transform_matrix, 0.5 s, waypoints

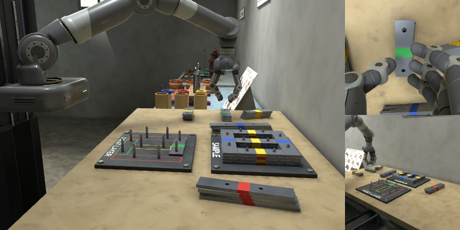R 692 357 94, 0 -1 -100, 100 -1 0, 20, tips 0 -23 176, 30 21 178, 0 21 178, -30 21 178. Base. Camera 633 -977 334, -13 96 -24, 99 13 -1
matrix: 0.009 1.000 -0.005 0.692 1.000 -0.009 -0.008 0.357 -0.008 -0.004 -1.000 0.094; gripper: 0.020; thumb: 0.000 -0.023 0.176; index: 0.030 0.021 0.178; middle: 0.000 0.021 0.178; ring: -0.030 0.021 0.178
base: 0.000 0.000 0.000

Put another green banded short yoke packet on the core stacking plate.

matrix: 0.006 1.000 0.002 0.699 1.000 -0.006 -0.001 0.374 -0.001 0.002 -1.000 0.076; gripper: 0.021
base: 0.000 0.000 0.001
